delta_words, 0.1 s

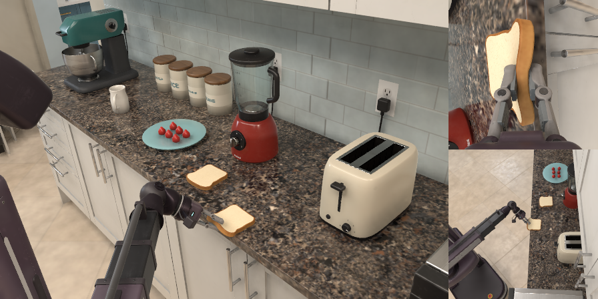R -66 761 907, 82 57 2, -51 76 -40, 10. Camera 783, -3 50 86, 100 6 0

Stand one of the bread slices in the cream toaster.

R up 13 close 1
